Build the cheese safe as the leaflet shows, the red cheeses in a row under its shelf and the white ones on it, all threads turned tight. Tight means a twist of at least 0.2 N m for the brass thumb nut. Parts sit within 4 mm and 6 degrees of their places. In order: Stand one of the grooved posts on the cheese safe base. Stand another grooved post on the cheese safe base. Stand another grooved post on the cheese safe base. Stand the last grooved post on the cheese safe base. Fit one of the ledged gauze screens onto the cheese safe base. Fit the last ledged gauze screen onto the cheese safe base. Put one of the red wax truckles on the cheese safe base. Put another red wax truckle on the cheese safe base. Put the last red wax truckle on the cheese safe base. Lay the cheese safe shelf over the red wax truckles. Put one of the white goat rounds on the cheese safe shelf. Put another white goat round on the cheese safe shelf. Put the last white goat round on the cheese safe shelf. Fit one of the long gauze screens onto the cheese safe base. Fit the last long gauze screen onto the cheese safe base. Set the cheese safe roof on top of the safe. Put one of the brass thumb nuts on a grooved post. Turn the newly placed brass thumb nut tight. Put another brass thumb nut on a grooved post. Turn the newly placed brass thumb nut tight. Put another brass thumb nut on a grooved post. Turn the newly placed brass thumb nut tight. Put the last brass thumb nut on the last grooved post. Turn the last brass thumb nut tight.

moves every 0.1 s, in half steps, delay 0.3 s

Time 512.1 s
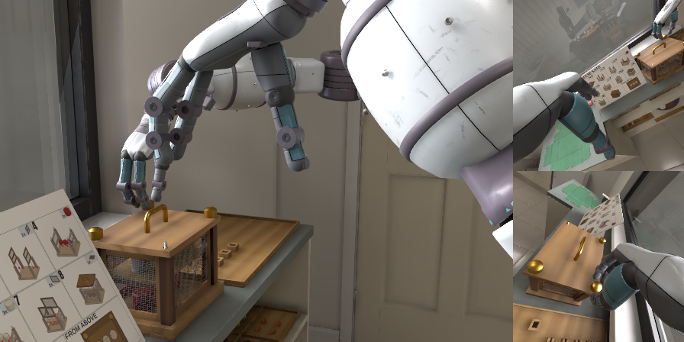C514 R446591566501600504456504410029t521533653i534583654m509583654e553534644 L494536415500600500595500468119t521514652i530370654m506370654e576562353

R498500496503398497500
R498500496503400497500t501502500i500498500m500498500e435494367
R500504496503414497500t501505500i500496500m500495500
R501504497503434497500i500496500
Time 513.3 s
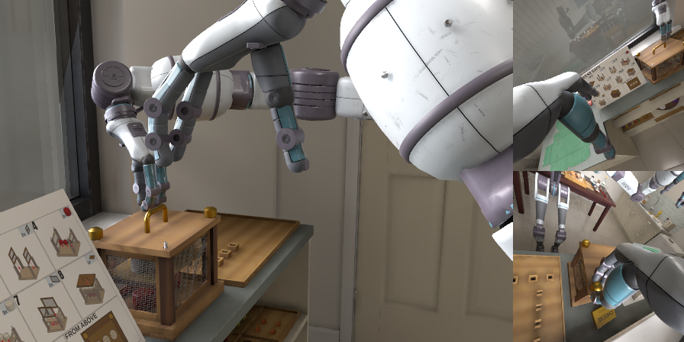C514 R446592566500600504544504410020t521536653i534577655m509576655e535542616 L494536415500600500595500468119t521514652i530370654m506370654e576562353

R502498499496594502500t501507498m500495498e567464591
R500498500496588502500
R500498500497582503500e546442548
R503498501497576503500m500496499
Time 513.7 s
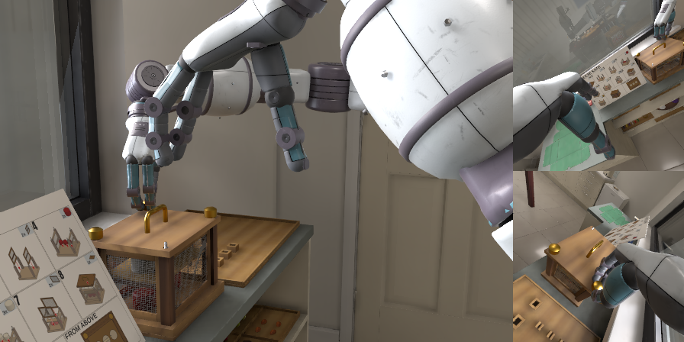C514 R446592566502600505473505404017t521538653i534577655m509576654e548537638 L494536415500600500595500468119t521514652i530370654m506370654e576563353

R503498501499570503500e531430518 Le500502500
R500498500498568501500
R500498500498568501500e513424488
R502498499501566502500
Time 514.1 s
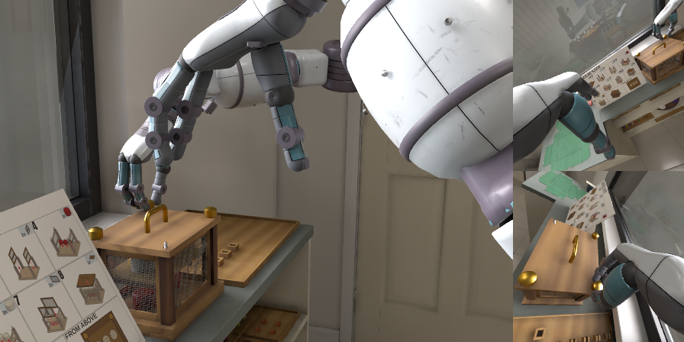C514 R446592566504600503425505434017t521538653i533576655m509576654e556524645 L494536415500600500595500468119t521514652i530370654m506370654e576563353

R502498499501566502500
R501498497500572500500e490484480
R499498498500576500500e480514482
R500500500502580499500
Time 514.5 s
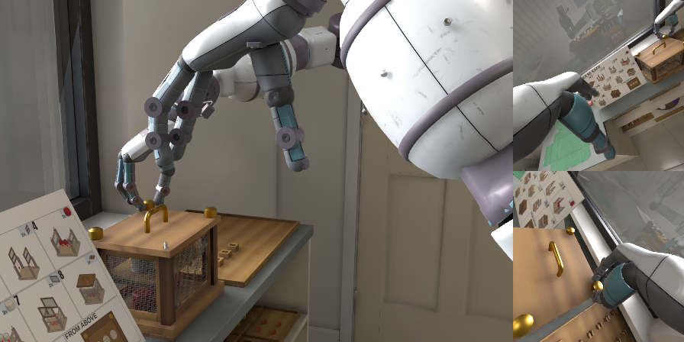C514 R446592566505600502404505471017t520538653i533576655m509575654e558513643 L494536415500600500595500468119t521514652i530370654m506370654e576562353

R499498498503590501500
R499498498503600501500e455472421
R499498498502604499500
R497498499504606498500e447490403
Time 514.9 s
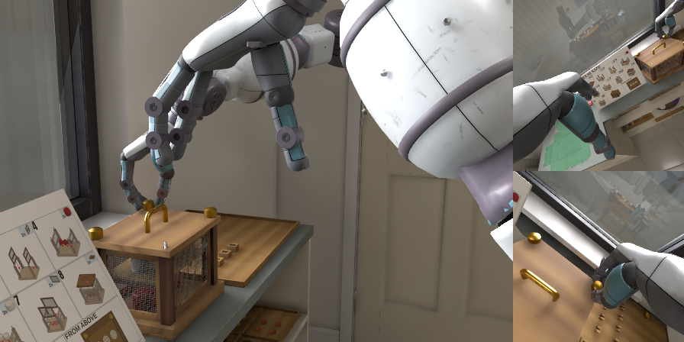C514 R446592566505600499404505527018t521538653i533576655m509575654e554511638 L494536416500600500595500468119t521514652i530370654m506370654e576563353

R497498499504606498500
R499498498504606498500e448512398
R499498498504606498500
R499498498504606498500e454538409
